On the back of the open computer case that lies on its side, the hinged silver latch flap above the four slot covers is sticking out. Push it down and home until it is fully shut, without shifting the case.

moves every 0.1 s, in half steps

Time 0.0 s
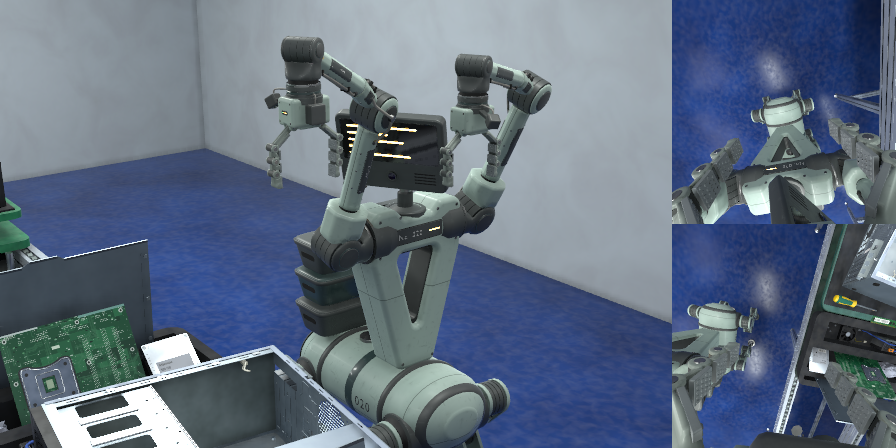C518 R485614660500600500420500441116e519593726 L570631718500600500420500440116e613596787

R500500500500500500488
R500506482498500501500
R498514456496502505475
R498524429493504508500
R497532411491504509463e499514449
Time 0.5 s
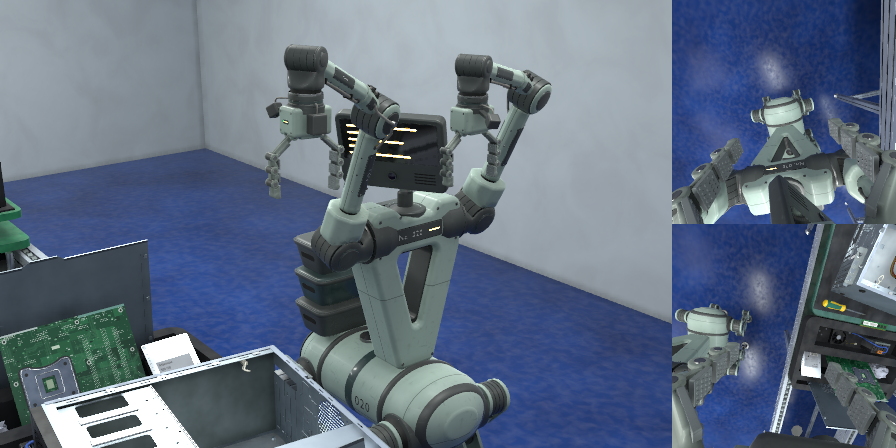C518 R485617648496600496419494442116e520595721 L570631718500600500420500440116e613596787

R496536405490502507500e491516444
R494536404492502506460e491520439
R496538403490504507460e493524438
R496538403490504507460e494528440
R494540404490502507470e490532437
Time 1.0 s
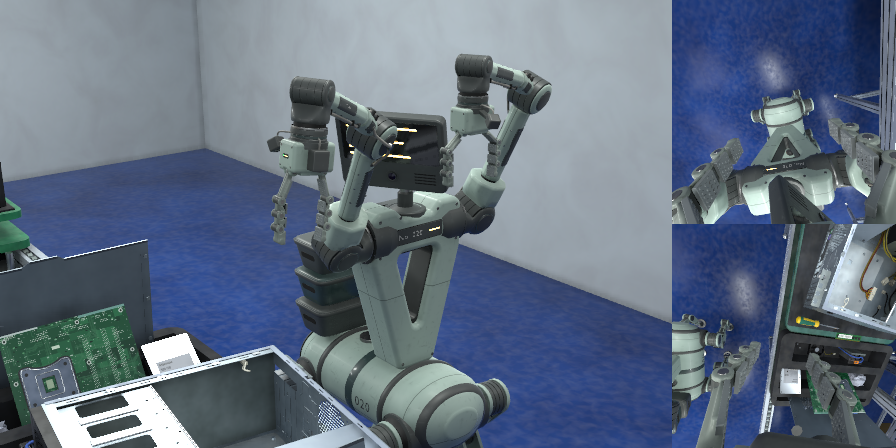C518 R484628621489599489418484445063e517601703 L570631718500600500420500440116e613596787

R494542404490502507472e489534438
R495544406490504507500e487538439
R494546409490504507500e485542440
R490550411488502508500e485544440
R488554412488502508500e482548444
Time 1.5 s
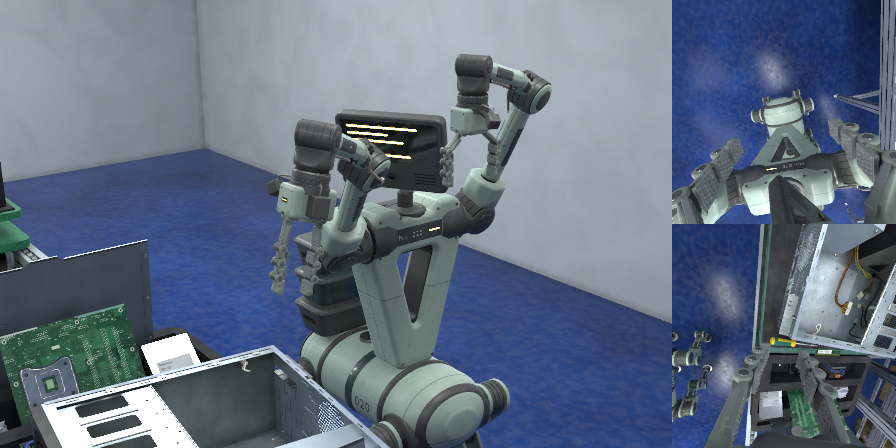C518 R482639598482597482418475449042e513613685 L570631718500600500420500440116e613596787

R489556420490504507500e486546451
R489556434490504507500
R490548454492502506500
R492536475494500505500
R494522488
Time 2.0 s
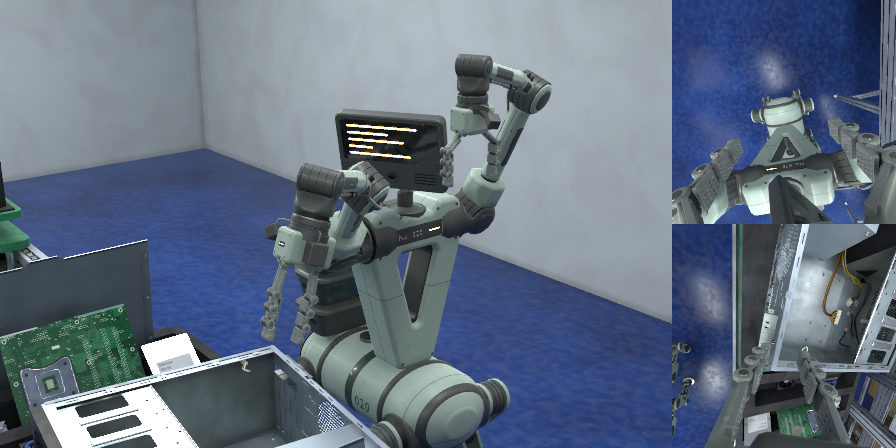C518 R479654582475594476418466453042e512622676 L570631718500600500420500440116e613596787

R498508496
hold
hold
hold
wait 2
R504518500500502500500
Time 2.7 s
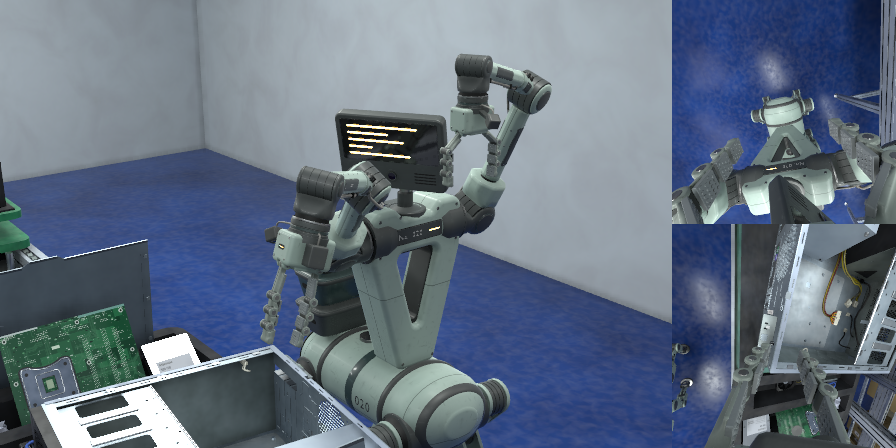C518 R478654582475594476419466453042e513622676 L570631718500600500420500440116e613596787

R507538501
R504548500
R500546500
R497538499
R496528497500500500496
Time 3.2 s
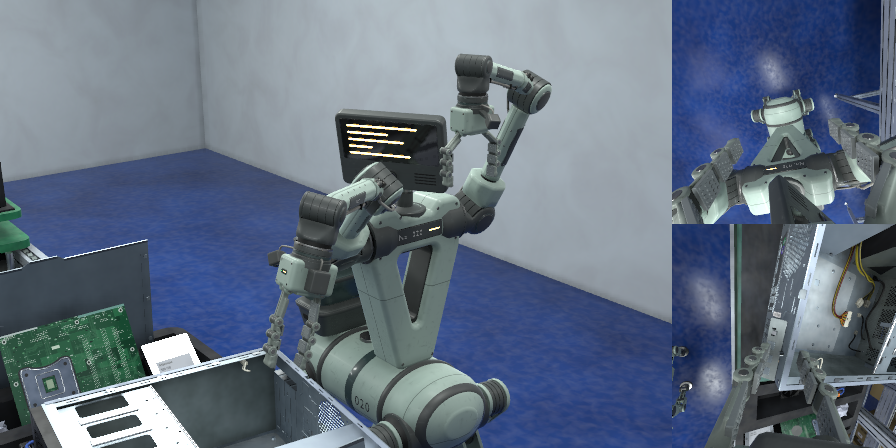C518 R479666582475594476418466454042e519623677 L570631718500600500420500440116e613596787

R496518497e498498501
R497512499e496496502
Re498500501
hold
R499500498500500500462
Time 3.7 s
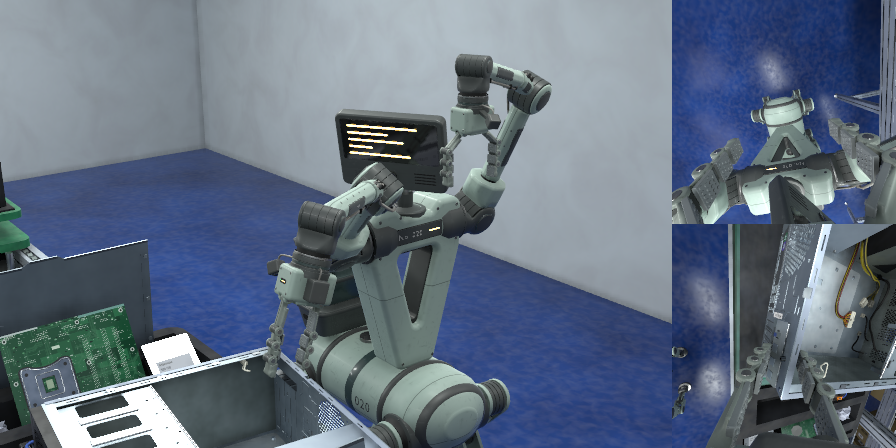C518 R479669582475594476418466454038e519623677 L570631718500600500420500440116e613596787

hold
hold
hold
hold
hold
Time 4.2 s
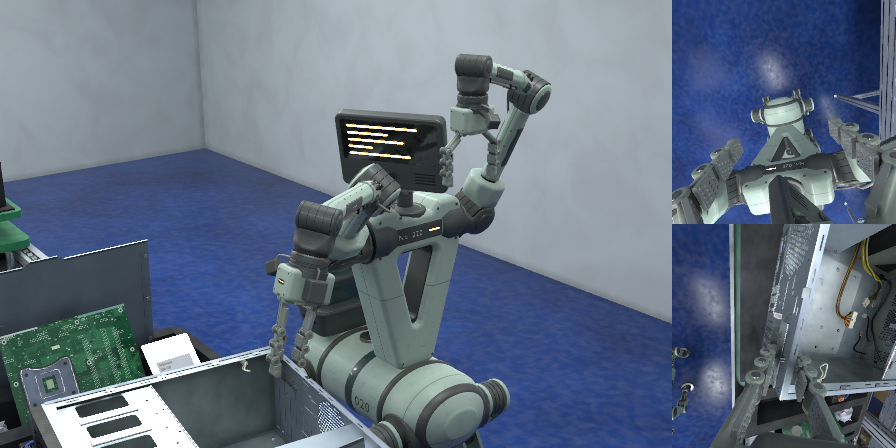C518 R478669582476594477417468454023e517623676 L570631718500600500420500440116e613596787

R500500500500500500500
hold
R500500500
hold
R500500500496500506514
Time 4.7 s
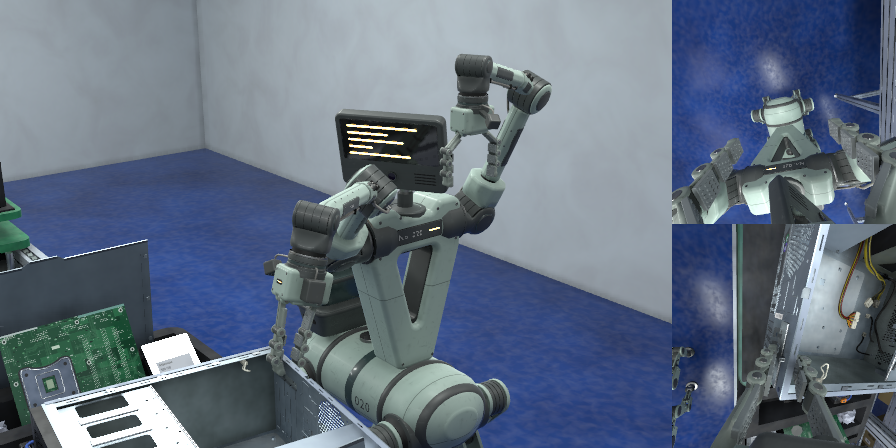C518 R479669582478595478417470454021e516624676 L570631718500600500420500440116e613596787

hold
hold
hold
hold
hold
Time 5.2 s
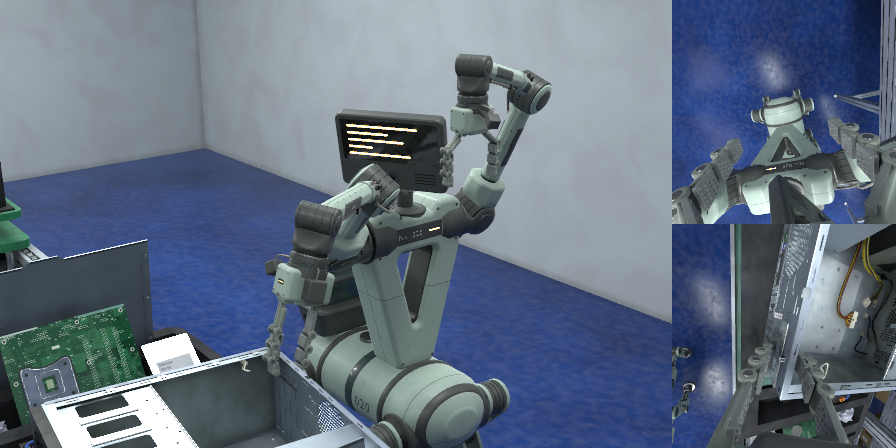C518 R479669582476594477417468454036e517623676 L570631718500600500420500440116e613596787

R500494500499500503515
R503482501497498504500
R506464504499498503538
R510442506
R507430514500500500540
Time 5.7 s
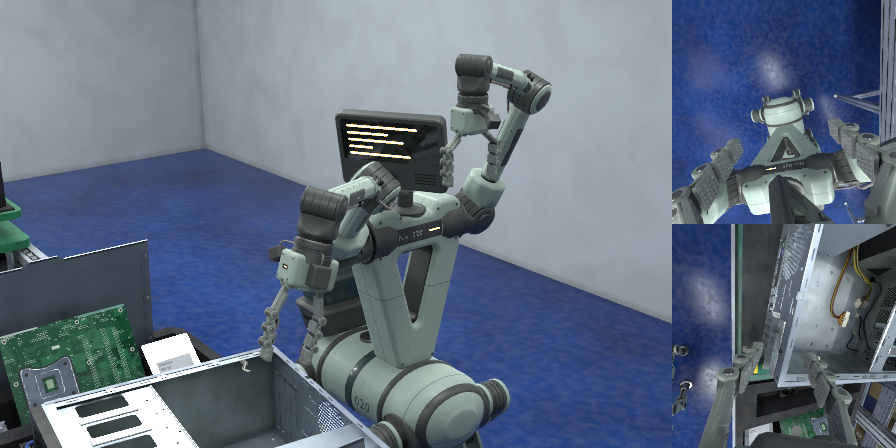C518 R480661582474594476418466453069e517622677 L570631718500600500420500440116e613596787

R506426538499500498540
R505430563500500500534
R505438580e534444570
R505450580
R505462567
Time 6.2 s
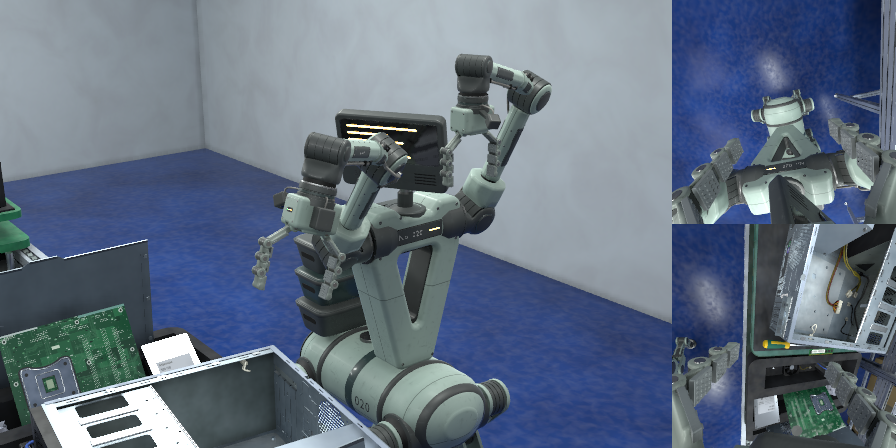C518 R481643599475593475418465454116e522610692 L570631719500600500420500440116e613596787

R503476546
R500490522
hold
hold
hold
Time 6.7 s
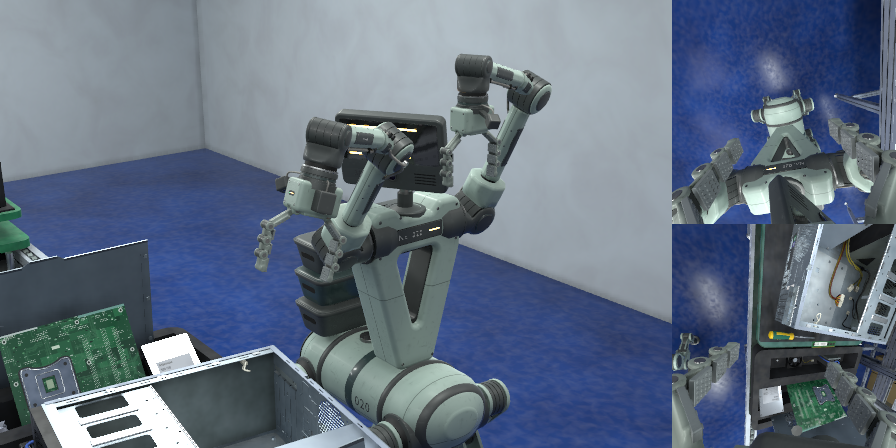C518 R481640606474594476418466454116e525607697 L570631718500600500420500440116e613596787

hold
hold
hold
hold
hold
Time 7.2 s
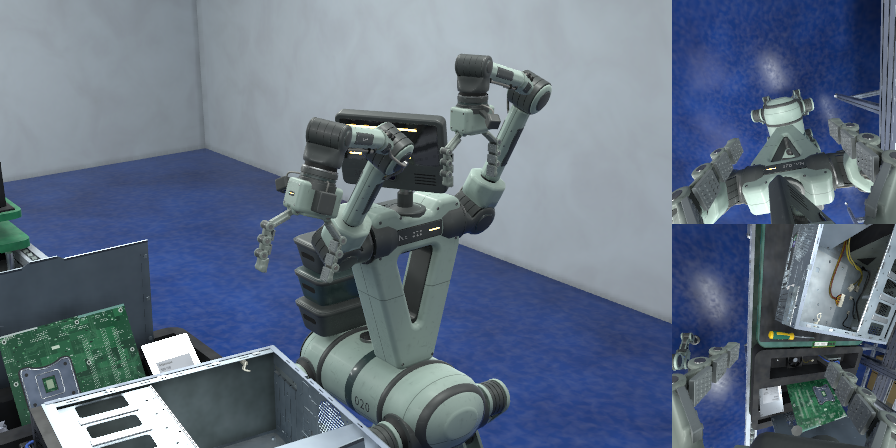C518 R481640606474594476418466454116e525607697 L570631718500600500420500440116e613596787

hold
hold
hold
hold
hold
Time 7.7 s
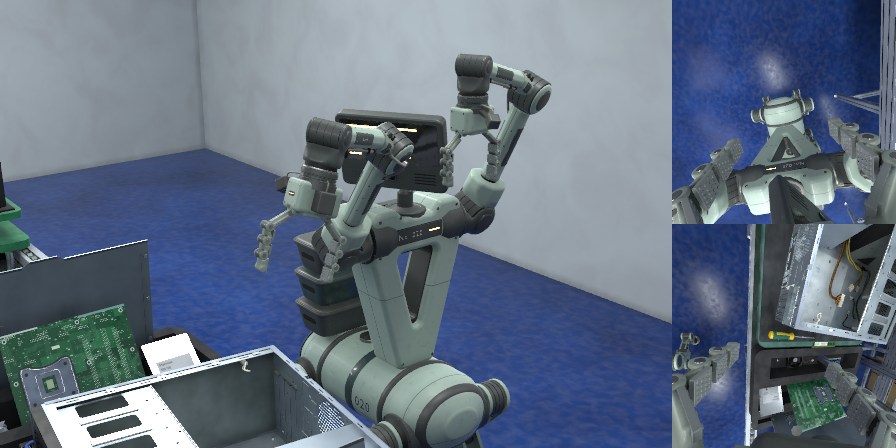C518 R482640606474594476418466454116e525607697 L570631718500600500420500440116e613596787

done
